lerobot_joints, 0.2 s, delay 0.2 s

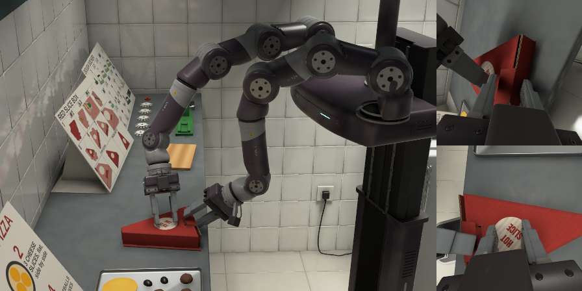R joints -2 90 1 56 -126 -42 53, 560 -47 958, 5 54 -84, 100 -9 0, 40. L joints -28 78 27 82 -3 -59 -75, 480 -44 948, 68 -41 -61, -64 6 -76, 40. Torso joints 974. Base. Camera 918 1355 1824, -31 -86 -41, -94 34 0
{"right_j1.pos": -2.5, "right_j2.pos": 90.5, "right_j3.pos": 1.1, "right_j4.pos": 56.2, "right_j5.pos": -125.6, "right_j6.pos": -41.7, "right_j7.pos": 52.6, "right_grip.pos": 42, "left_j1.pos": -27.8, "left_j2.pos": 77.8, "left_j3.pos": 26.9, "left_j4.pos": 82.1, "left_j5.pos": -2.8, "left_j6.pos": -59.5, "left_j7.pos": -74.6, "left_grip.pos": 43, "t1.pos": 973.6, "forward.pos": 0.0, "left.pos": 0.0, "turn_left.pos": 0.0}

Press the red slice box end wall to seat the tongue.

{"right_j1.pos": -2.6, "right_j2.pos": 91.5, "right_j3.pos": 1.0, "right_j4.pos": 55.4, "right_j5.pos": -125.8, "right_j6.pos": -41.6, "right_j7.pos": 53.0, "right_grip.pos": 43, "left_j1.pos": -27.5, "left_j2.pos": 78.1, "left_j3.pos": 26.4, "left_j4.pos": 81.4, "left_j5.pos": -3.0, "left_j6.pos": -58.7, "left_j7.pos": -74.6, "left_grip.pos": 32, "t1.pos": 973.2, "forward.pos": 0.0, "left.pos": -0.1, "turn_left.pos": 0.0}
